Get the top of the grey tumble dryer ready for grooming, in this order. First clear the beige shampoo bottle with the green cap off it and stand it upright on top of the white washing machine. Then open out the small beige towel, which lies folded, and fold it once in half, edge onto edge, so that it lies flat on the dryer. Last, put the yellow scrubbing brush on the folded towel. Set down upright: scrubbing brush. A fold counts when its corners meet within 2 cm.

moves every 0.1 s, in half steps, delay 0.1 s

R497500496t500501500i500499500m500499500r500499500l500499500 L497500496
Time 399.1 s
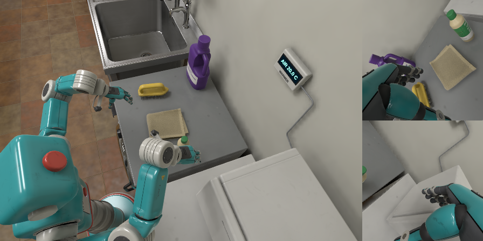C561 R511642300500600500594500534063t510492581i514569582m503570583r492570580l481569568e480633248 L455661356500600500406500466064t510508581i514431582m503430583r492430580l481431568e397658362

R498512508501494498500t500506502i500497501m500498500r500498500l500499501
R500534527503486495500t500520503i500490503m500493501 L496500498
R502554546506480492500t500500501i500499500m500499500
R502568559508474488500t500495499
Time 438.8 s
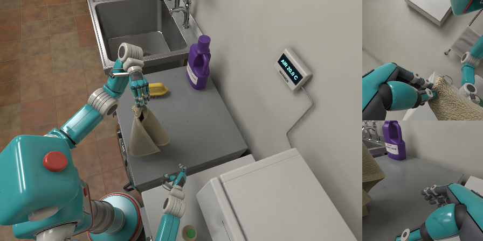C561 R506696305455564562581500559062t510495582i514567583m502567583r492567581l482566569e486667223 L477627336521572434478569568000t511474583i515465583m504467584r492472580l483470572e441654352

hold
hold
hold
R491500509498492499500t500504500i500495500m500496500r500497500l500497501
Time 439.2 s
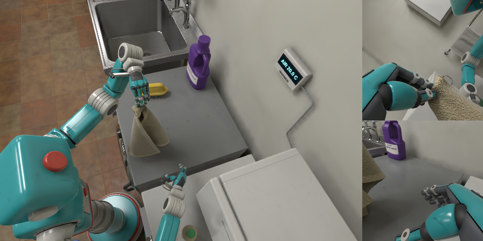C561 R506696305455564562581500559062t510495582i514567583m502567583r492567581l482566569e486667223 L477627336521572434478569568000t511474583i515465583m504467584r492472580l483470572e441654352

R487500522497482496500
R484502532497474496500t500502500i500498500m501500500r500496500
R482504536497470496500t500508501i500496501m500498500
R480502539497468496500t500501500i500499500m500500499
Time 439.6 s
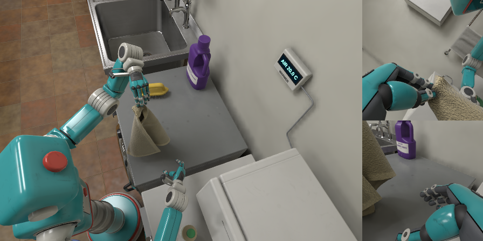C561 R504697310448566554572500570055t510499582i514563583m503564583r492563581l482561571e487669228 L477627336521572434478569568000t511474583i515465583m504467584r492472580l483470572e441654352

R479502538497468496500t500511500i500494500m500496500
R478502536496468496500t501520498i500489500m500494500
R473502531497468496500t500497499i500502499m500499500
R462502530499470497500
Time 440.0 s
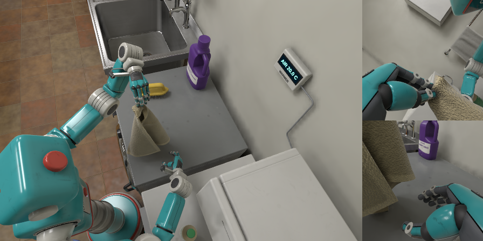C561 R499698318438569539553500585033t510514582i514554583m503559583r492563581l482561571e487672240 L477627336521572434478569568000t511474583i515465583m504467584r492472580l483470572e441654352

R454504526499472497500
R454504520501476498500i500503500
R460502513500482500500
R467500508500488500500t500499500
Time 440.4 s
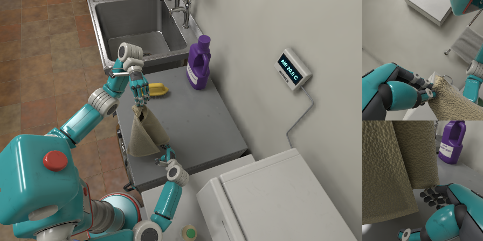C561 R490699324432569525535500594051t510501582i514562583m503562582r492563581l482561571e485674250 L477627336521572434478569568000t511474583i515465583m504467584r492472580l483470572e441654352

R476500504500492500500
R487500500
hold
hold
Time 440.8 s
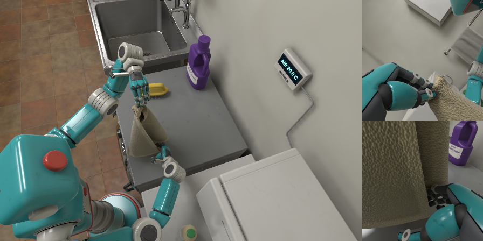C561 R487700325432569523531500595051t510500582i514562583m503562582r492563581l482562571e484674251 L477627336521572434478569568000t511474583i515465583m504467584r492472580l483470572e441654352

hold
hold
hold
R496498494
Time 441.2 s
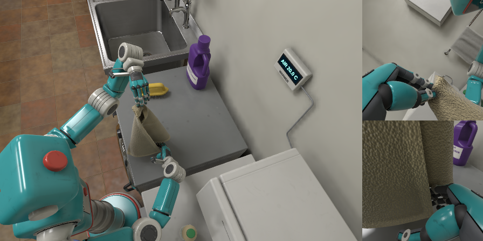C561 R487700325432569523531500595052t510500582i514562583m503562582r492563581l482562571e484674251 L477627336521572434478569568000t511474583i515465583m504467584r492472580l483470572e441654352

hold
R496498494
hold
hold
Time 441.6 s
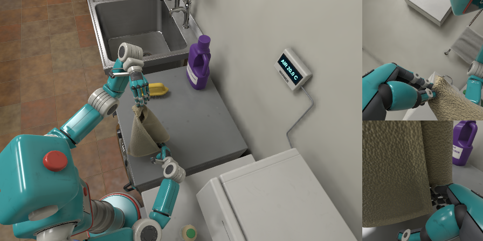C561 R487700325432569523531500595052t510500582i514562583m503562582r492563581l482562571e484674250 L477627336521572434478569568000t511474583i515465583m504467584r492472580l483470572e441654352

hold
hold
hold
hold
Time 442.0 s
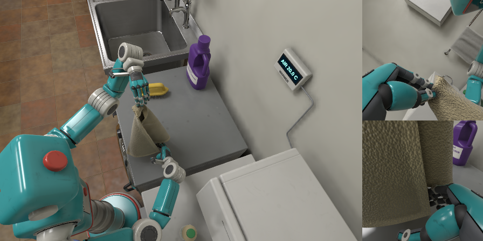C561 R487700325432569523531500595052t510500582i514562583m503562582r492563581l482562571e484674250 L477627336521572434478569568000t511474583i515465583m504467584r492472580l483470572e441654352

hold
hold
hold
hold
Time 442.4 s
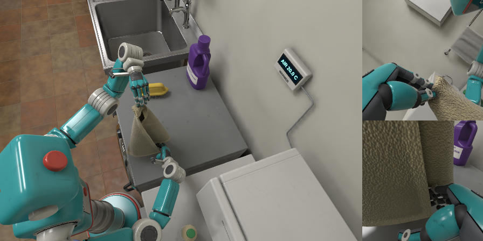C561 R487700325432569523531500595052t510500582i514562583m503562582r492563581l482562571e484674250 L477627336521572434478569568000t511474583i515465583m504467584r492472580l483470572e441654352

hold
hold
hold
hold
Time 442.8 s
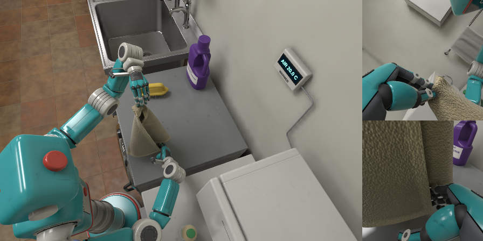C561 R487700325432569523531500595052t510500582i514562583m503562582r492563581l482562571e484674250 L477627336521572434478569568000t511474583i515465583m504467584r492472580l483470572e441654352

hold
hold
hold
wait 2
R496496498t500506500i500495500m500495500r500496500l500495501
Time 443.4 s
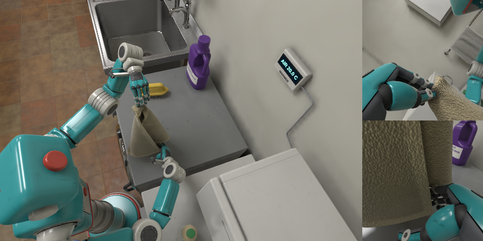C561 R487700325432569523531500595052t510500582i514562583m503562582r492563581l482562571e484674250 L477627336521572434478569568000t511474583i515465583m504467584r492472580l483470572e441654352

Rl500495501
R497496501t500506500i500495500m500495500l500496500
R497496501t500505500i500495500m500495500r500496500l500498499
Rt500505500i500495500m500495500r500496500l499500499
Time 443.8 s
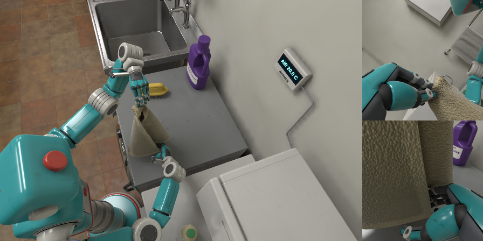C561 R487699326432569523532500595039t510507582i514556583m503556582r492558581l483554573e484674251 L477627336521572434478569568000t511474583i515465583m504467584r492472580l483470572e441654352

Rt500505500i500495500m500495500r500496500l499501499
Rt500504500i500495500m500495500r500496500l499502499
Rt500504500i500495500m500495500r500495500l500502498
Rt500504500i500495500m500495500r500495500l500504499
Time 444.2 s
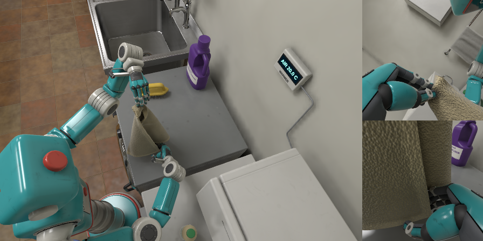C561 R487699326432569523532500595028t510512582i514550583m503550582r492553581l482553574e484674251 L477627336521572434478569568000t511474583i515465583m504467584r492472580l483470572e441654352

Rt500504500i500495500m500495500r500494500l500506498
Rt500504500i500495500m500495500r500494500
Rt500504500i500495500m500495500r500494499
Rt500504500i500495500m500495500r500494499l500501500
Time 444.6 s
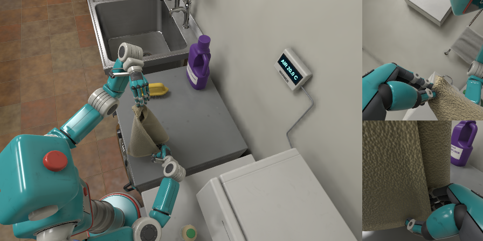C561 R487699326432569523531500595018t510516582i514544583m503544583r492546581l482559572e484674251 L477627336521572434478569568000t511474583i515465583m504467584r492472580l483470572e441654352

Rt500504500i500495500m500495500r500494500
Rt500504500i500495500m500495500
Ri500494500m500495500r500495500
Rt500504500i500494500m500495500r500494500
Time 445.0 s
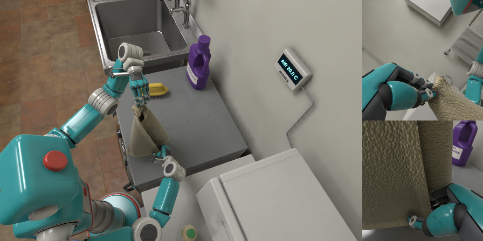C561 R487699326432569523531500595007t510521582i514538583m503538583r492540581l482559572e484674251 L477627336521572434478569568000t511474583i515465583m504467584r492472580l483470572e441654352

Rt500504500i500494499m500495500
Rt500504500i500494498m500495500r500495500
Rt500506500i500494498m500494500r500494500
Rt500507499m500494499r500494500
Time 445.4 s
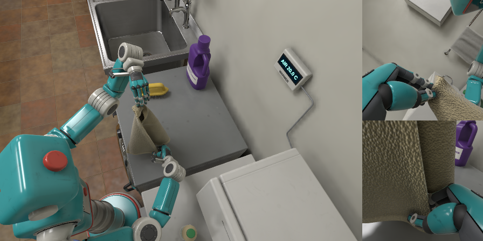C561 R487699326432569523531500595002t510522583i514533583m502533584r492533581l482559572e484674251 L477627336521572434478569568000t511474583i515465583m504467584r492472580l483470572e441654352

Ri499498499m500497498
Rt501516495i498493497m501493496
Rt502524490i498489495m502491495l500499500
Rt503528487i498486493m502489494
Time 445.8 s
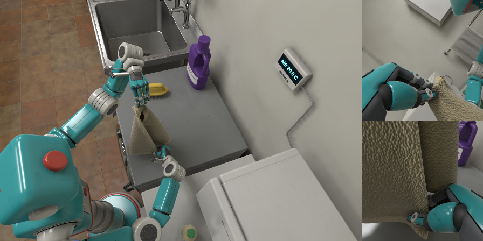C561 R487699326432569523531500595001t510522583i513532583m502533584r492529581l482559572e484674251 L477627336521572434478569568000t511474583i515465583m504467584r492472580l483470572e441654352

Rl500499500
Rl500499500
Rl500498500
hold
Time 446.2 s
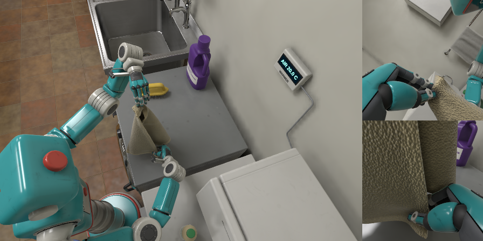C561 R487699326432569523531500595000t510523583i515532583m502534585r492528581l482557572e484674251 L477627336521572434478569568000t511474583i515465583m504467584r492472580l483470572e441654352

hold
Rl500499500
hold
Rl500499500
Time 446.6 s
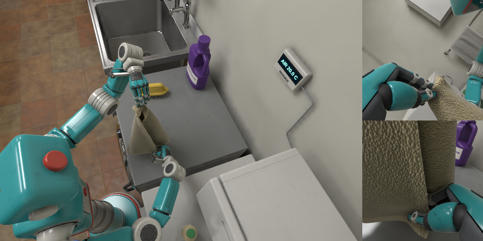C561 R487699326432569523531500595000t510523583i515532583m502534585r492528581l482554572e484674251 L477627336521572434478569568000t511474583i515465583m504467584r492472580l483470572e441654352

Rl500499500
Rl500499500
Rl500499500
Rl500499500
Rl500499500
Rl500499500
R500494496502502496500l500499500 L500500500500494500500
R507486495502504492500l500499500 L504504511500484500500
R513478493502508487500l500499500 L506508523502476501500
R519474494501512485500l500499500 L509508531502468501500
